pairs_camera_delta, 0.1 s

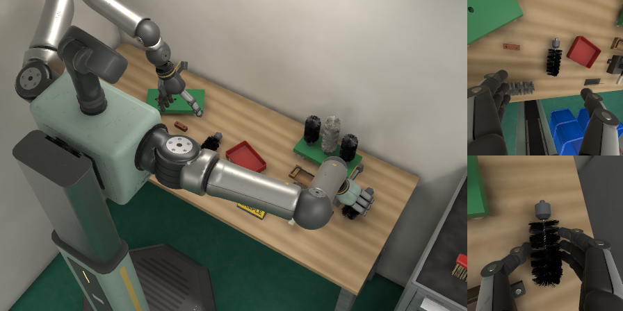R 402 152 1920, 50 39 77, 68 37 -63, 45, tips 0 -32 144, 23 29 146, 0 32 146, -23 31 146. L -172 -157 1952, 25 67 70, 81 26 -53, 121, tips 0 70 144, 23 -68 146, 0 -68 147, -23 -68 146. Base. Camera 1696, -3 -58 -81

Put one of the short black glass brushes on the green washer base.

R: position x=-18 y=-28 z=-18 rotation rx=+0.8 ry=-0.4 rz=+2.4 grip=-16 thumb thumb_x=+0 thumb_y=+20 thumb_z=-6 index index_x=+0 index_y=-9 index_z=-2 middle middle_x=+0 middle_y=-13 middle_z=-2 ring ring_x=+0 ring_y=-12 ring_z=-2 | L: position x=-7 y=-11 z=-9 rotation rx=+0.0 ry=+0.2 rz=+0.5 grip=-1 thumb thumb_x=+0 thumb_y=+0 thumb_z=+0 index index_x=+0 index_y=+1 index_z=+0 middle middle_x=+0 middle_y=+0 middle_z=+0 ring ring_x=+0 ring_y=+0 ring_z=+0 | base forward=+0 left=+0 turn_left=+0.0
